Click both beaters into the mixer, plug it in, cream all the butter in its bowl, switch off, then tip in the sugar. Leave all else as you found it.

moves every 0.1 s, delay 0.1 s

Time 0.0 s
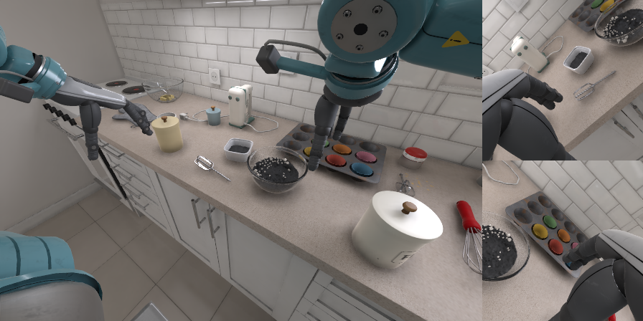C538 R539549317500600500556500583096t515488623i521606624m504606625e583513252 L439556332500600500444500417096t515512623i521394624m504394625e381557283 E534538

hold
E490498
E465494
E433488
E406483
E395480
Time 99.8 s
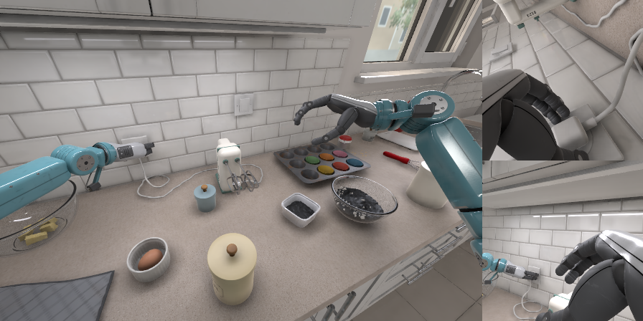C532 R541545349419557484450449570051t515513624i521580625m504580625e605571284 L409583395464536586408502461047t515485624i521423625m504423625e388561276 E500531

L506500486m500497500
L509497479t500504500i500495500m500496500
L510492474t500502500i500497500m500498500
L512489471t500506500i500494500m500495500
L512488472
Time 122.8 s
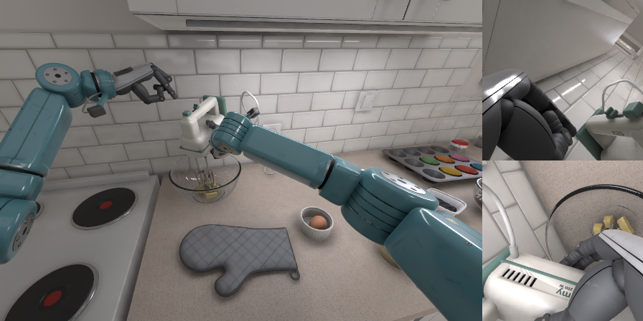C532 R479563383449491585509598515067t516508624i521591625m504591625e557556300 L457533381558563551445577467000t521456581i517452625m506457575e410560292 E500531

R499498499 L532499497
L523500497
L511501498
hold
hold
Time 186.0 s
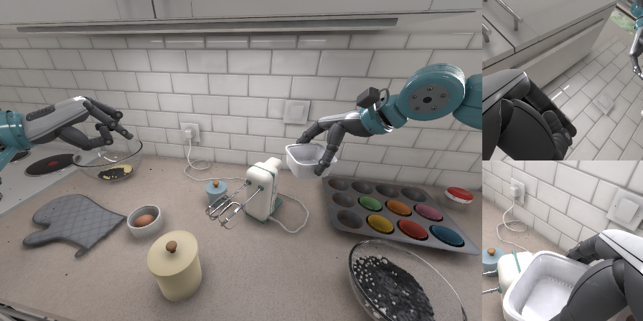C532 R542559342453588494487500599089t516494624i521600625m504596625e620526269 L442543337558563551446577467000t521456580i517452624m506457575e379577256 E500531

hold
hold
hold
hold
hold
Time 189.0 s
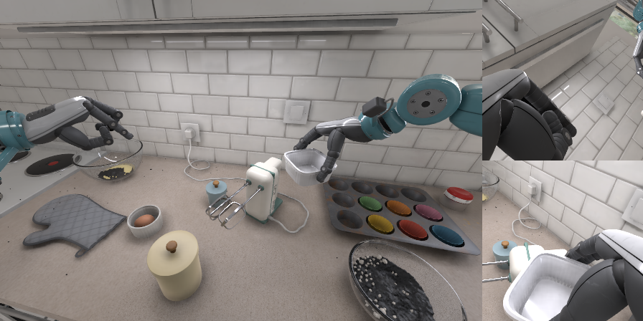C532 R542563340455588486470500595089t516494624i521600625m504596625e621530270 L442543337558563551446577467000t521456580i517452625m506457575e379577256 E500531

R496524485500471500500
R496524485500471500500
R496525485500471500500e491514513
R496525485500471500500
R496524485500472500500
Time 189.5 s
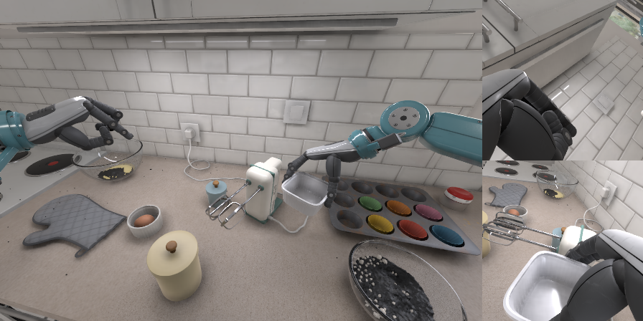C532 R540577331468588465426500567089t516494624i521600625m504596625e618540276 L442543337558563551446577467000t521456580i517452624m506457575e379577256 E500531

R496524484500472500500
R496524484500471499500
R495524484500471499500
R495524485500471500500e479510516
R496525487500473500500
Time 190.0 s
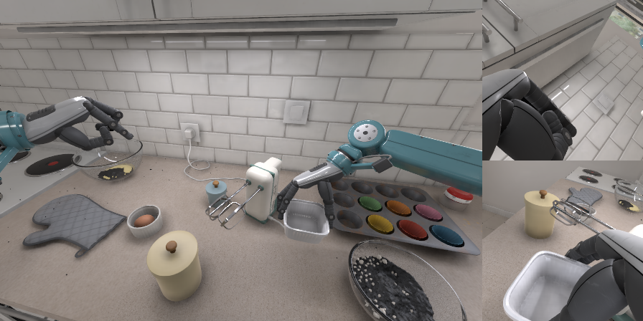C532 R539590322490588454402500520089t516494624i521600625m504596625e610548285 L442543337558563551446577467000t521456580i517452624m506457575e379577256 E500531

R497526491501482500500
R498529493500492500500
R500530496
R500529499
R500523500501500499500e497508502
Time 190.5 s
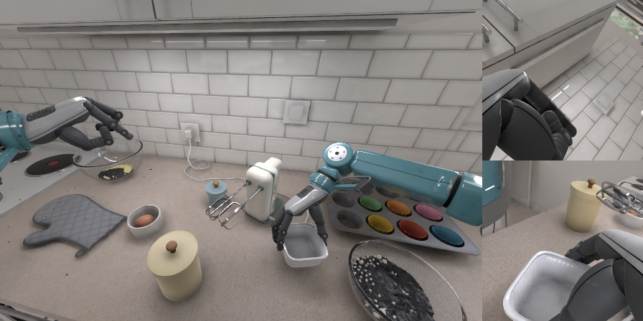C532 R538605317503588453400499493089t516494624i521600625m504596625e603556289 L442543337558563551446577467000t521456580i517452624m506457575e379577256 E500531

R500517500e498504501
R500508500e499502500
Re499501501
hold
hold
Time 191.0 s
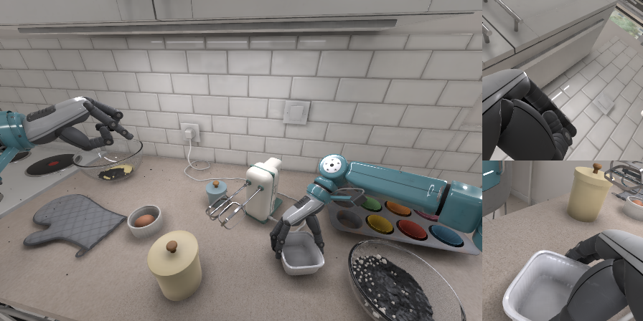C532 R538612317504588453400500492089t517494624i521600625m504596625e602558289 L442543337558563551446577467000t521456580i517452624m506457575e379577256 E500531

Rt499533502i498479503m501483499
R500504500t499515502i499491502m500492500
Rt500499500i500500501m499500500
Ri500501500m500501500
Rt500499500m500502500
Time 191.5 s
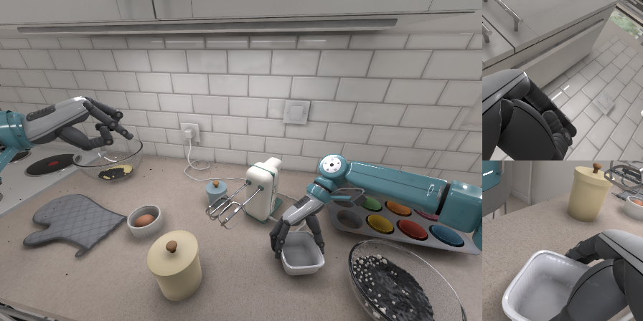C532 R538612317504588454400500492092t517492624i522602625m505596625e602558289 L442543337558563551446577467000t521456580i517452625m506457575e379577256 E500531

Rt499500501i499498501m500503500
Rt499500500i499500500m500504500
Rt498497499i499506497m500512499
Rt497497497i499509494m500512497
Rt497497497i498508494
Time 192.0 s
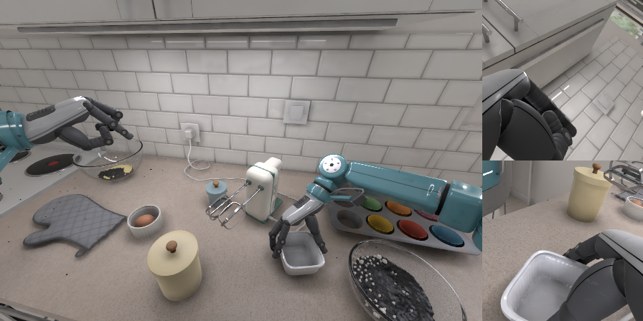C532 R538612317504589454400500492096t518483621i522607624m505602625e602558289 L442543337558563551446577467000t521456580i517452624m506457575e379577256 E500531

Rt497498497m500504498
Rt498498497i500499500
Rt499499500i500497503
Rt501501501
Rt501502502
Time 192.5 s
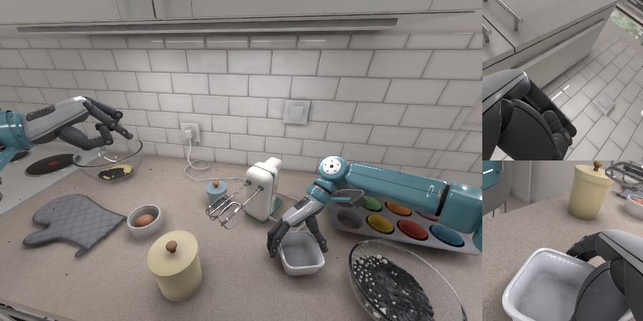C532 R538613317504588453400500493096t514480618i521613620m504611623e602558289 L442543337558563551446577467000t521456580i517452624m506457575e379577256 E500531

Rt503502501
Rt500501501
hold
hold
hold
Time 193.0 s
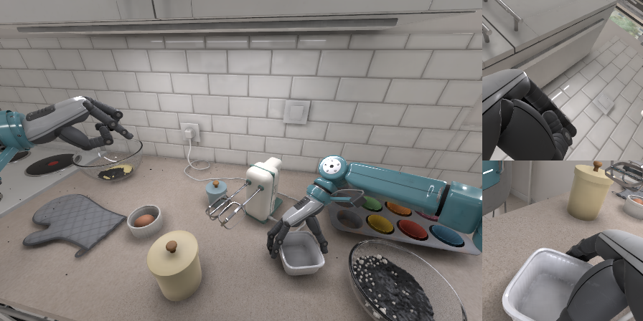C532 R538613317504588453400500493096t515482620i521611622m504611623e602558289 L442543337558563551446577467000t521456580i517452625m506457575e379577256 E500531

hold
hold
hold
hold
R499486500
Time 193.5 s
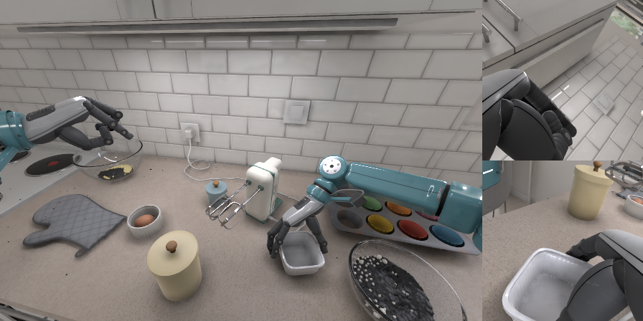C532 R538613317504588453400500493096t515482620i521611622m504611623e602558289 L442543337558563551446577467000t521456580i517452625m506457575e379577256 E500531

R499472500
R500462500
R501457500e503479500
R500452500e502476499
R500448500e499476501
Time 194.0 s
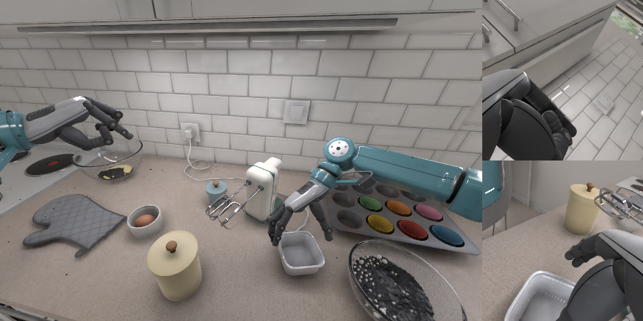C532 R538598317504589454400500493096t515482620i521611622m504611623e604552289 L442543337558563551446577467000t521456580i517452624m506457575e379577256 E500531

R500445499e499476499
R500449500e496477501
R500468500
R500489500
R500499500
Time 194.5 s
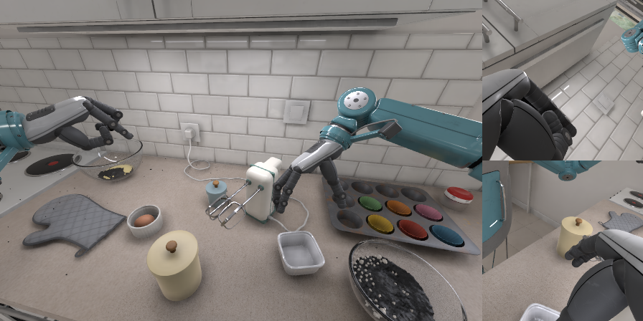C532 R538573317504589454400500493096t515482620i521611622m504611623e603540289 L442543337558563551446577467000t521456580i517452625m506457575e379577256 E500531

hold
hold
hold
hold
hold
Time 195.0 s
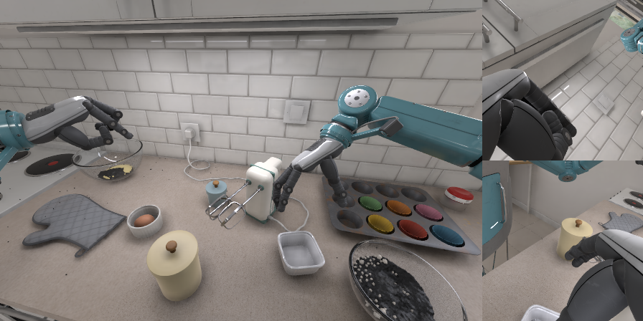C532 R538572317504588453400500493096t515482620i521611622m504611623e603540289 L442543337558563551446577467000t521456580i517452625m506457575e379577256 E500531

hold
hold
hold
hold
hold
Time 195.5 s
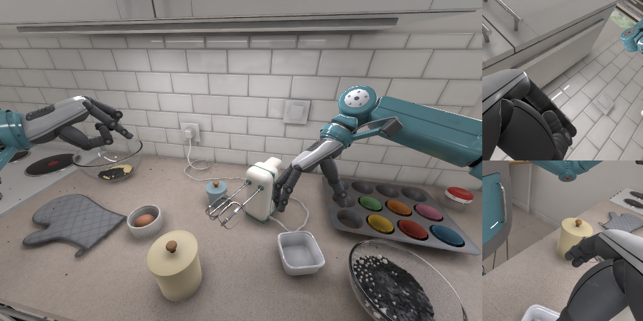C532 R538572317504588453400500493096t515482620i521611622m504611623e603540289 L442543337558563551446577467000t521456580i517452624m506457575e379577256 E500531

hold
hold
hold
hold
hold
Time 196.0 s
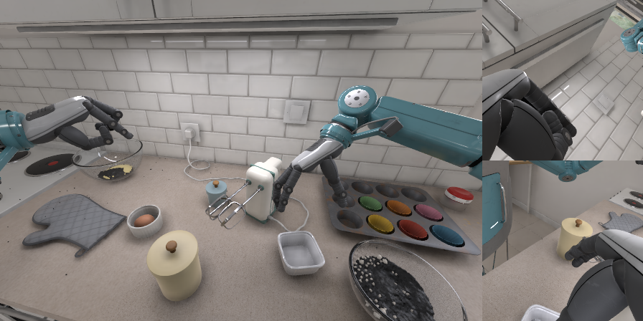C532 R538572317504588453400500493096t515482620i521611622m504611623e603540289 L442543337558563551446577467000t521456580i517452624m506457575e379577256 E500531

done
